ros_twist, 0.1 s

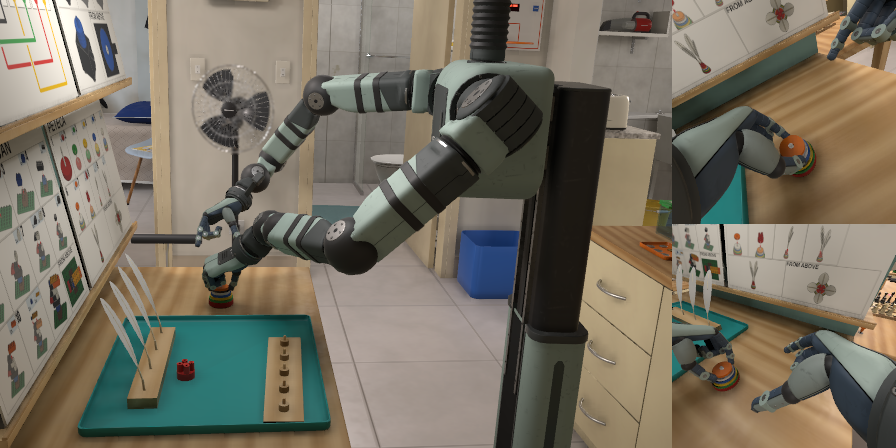R 568 -222 903, -15 69 -71, 98 21 -1, 52, tips 13 -5 105, 13 84 105, 5 37 62, -8 34 55. L 545 -105 843, 7 -43 -90, -99 -15 -1, 18, tips 14 -18 105, 13 -59 105, 6 -38 53, -9 -36 47. Base. Camera 325 1257 1364, -1 -96 -27, -100 0 4

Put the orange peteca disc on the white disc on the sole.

right_twist: {linear: {x: 0.000, y: 0.000, z: 0.000}, angular: {x: 0.00, y: 0.00, z: 0.00}}
right_gripper: {position: 0.052}
right_thumb: {thumb_x: 0.000, thumb_y: 0.000, thumb_z: 0.000}
right_index: {index_x: 0.000, index_y: 0.000, index_z: 0.000}
right_middle: {middle_x: 0.000, middle_y: 0.000, middle_z: 0.000}
right_ring: {ring_x: 0.000, ring_y: 0.000, ring_z: 0.000}
left_twist: {linear: {x: 0.000, y: 0.000, z: 0.000}, angular: {x: 0.00, y: 0.00, z: 0.00}}
left_gripper: {position: 0.018}
left_thumb: {thumb_x: 0.000, thumb_y: 0.000, thumb_z: 0.000}
left_index: {index_x: 0.000, index_y: 0.000, index_z: 0.000}
left_middle: {middle_x: 0.000, middle_y: 0.000, middle_z: 0.000}
left_ring: {ring_x: 0.000, ring_y: 0.000, ring_z: 0.000}
cmd_vel: {linear: {x: 0.000, y: 0.000}, angular: {z: 0.00}}
